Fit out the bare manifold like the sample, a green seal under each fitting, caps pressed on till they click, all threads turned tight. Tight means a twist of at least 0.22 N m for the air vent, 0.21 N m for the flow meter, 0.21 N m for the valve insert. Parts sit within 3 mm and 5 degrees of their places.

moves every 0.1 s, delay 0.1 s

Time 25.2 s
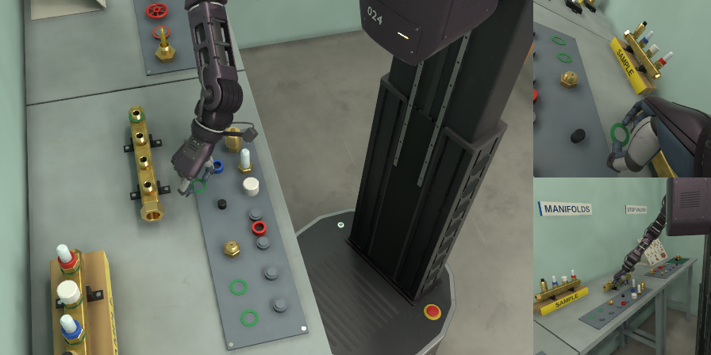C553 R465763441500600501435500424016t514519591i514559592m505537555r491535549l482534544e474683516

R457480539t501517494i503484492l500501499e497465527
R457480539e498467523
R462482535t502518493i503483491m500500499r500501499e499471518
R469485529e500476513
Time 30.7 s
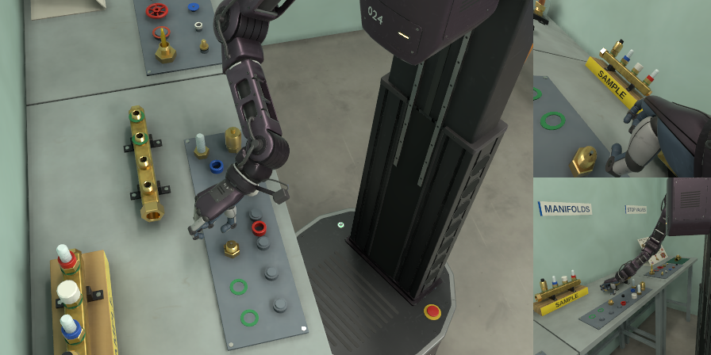C553 R477764407486597481417478449023t513515590i514563591m505537562r492534555l482533550e489706491

R523507464512485493500e500494458
R517507474507488496500
R512506483504491497500
R507504491502495499500
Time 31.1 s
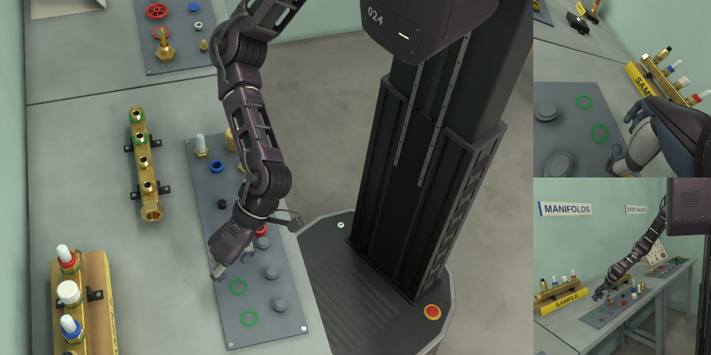C553 R488768392499600499430499428023t513515590i514563591m505537562r492534555l482533550e489704472

R503502496
R502501499500499500500
hold
hold
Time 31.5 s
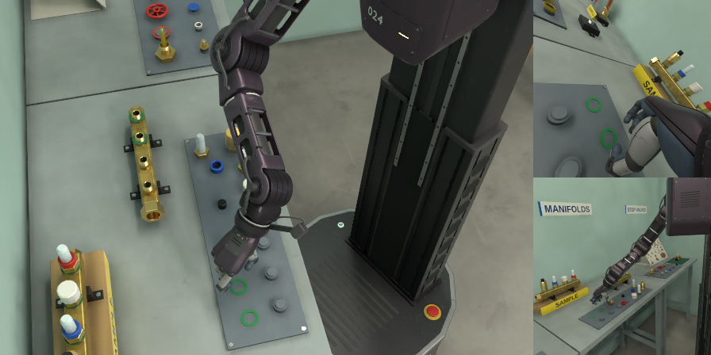C553 R489768390500600500433500426023t513515590i514563591m505537562r492534555l482533550e489704471

hold
R500504499
R500509498
R500515498
